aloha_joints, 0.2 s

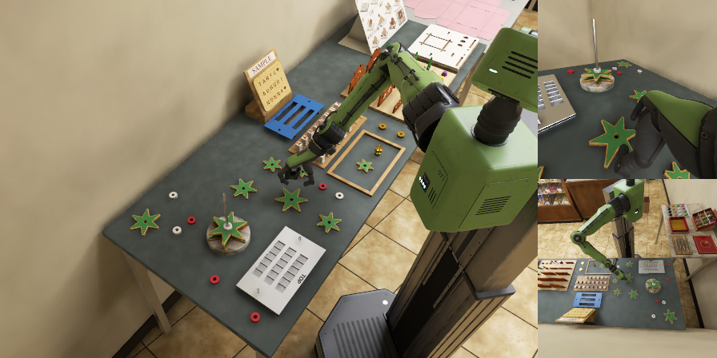R joints -51 72 107 -6 99, 321 -374 57, 10 41 -91, 97 -25 0, 31, tips 16 15 108, 16 79 108, 6 43 74, -10 40 66. Torso joints 830. Base. Camera 579 516 1159, -12 -64 -76, -98 17 1
[-0.888, 1.255, 1.865, -0.105, 1.722, 0.33, 0.016, 0.015, 0.108, 0.016, 0.079, 0.108, 0.006, 0.043, 0.074, -0.010, 0.040, 0.066, 0.830, 0.000, 0.000, 0.000]

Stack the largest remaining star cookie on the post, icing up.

[-0.868, 1.212, 1.884, -0.162, 1.721, 0.43, 0.015, 0.007, 0.120, 0.015, 0.086, 0.122, 0.006, 0.043, 0.074, -0.010, 0.040, 0.066, 0.831, 0.000, 0.000, 0.000]
